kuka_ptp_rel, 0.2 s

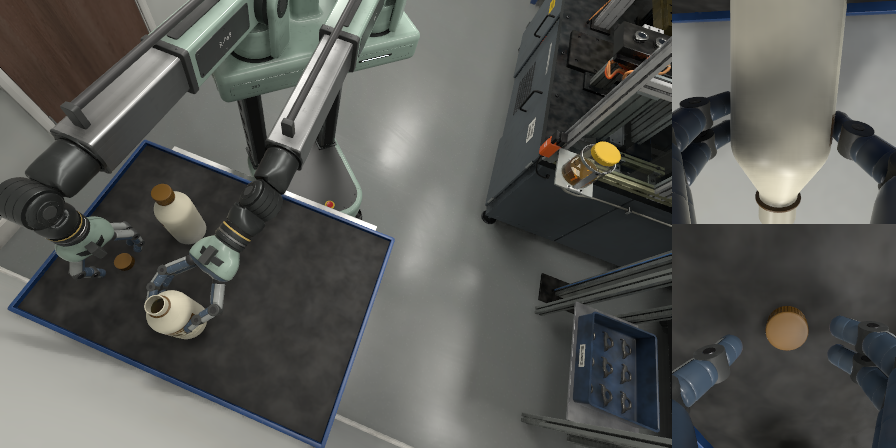R joints 46 94 206 0 -94 -163, 486 -619 1001, 0 0 -100, -46 89 0, 63, tips 0 -40 145, 12 40 146, -12 40 146. L joints -44 86 271 50 -20 -143, 659 -515 1081, 47 -83 -29, 87 49 0, 63, tips 0 39 145, 12 -41 147, -12 -42 147. Torso joints 693. Camera 840 -351 1705, -34 24 -91, 40 91 10

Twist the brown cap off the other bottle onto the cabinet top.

R: PTP_REL {A1 0.05, A2 3.32, A3 4.3, A4 0.00, A5 -3.32, A6 -0.04}
R: GRIP(54.6)
R: SET_thumb({thumb_x 0.0, thumb_y 0.9, thumb_z 1.0})
R: SET_index({index_x 0.0, index_y -0.4, index_z 1.0})
R: SET_middle({middle_x 0.0, middle_y -1.0, middle_z 1.0})
L: PTP_REL {A1 0.04, A2 -0.57, A3 0.4, A4 1.27, A5 0.32, A6 -1.36}
L: GRIP(48.3)
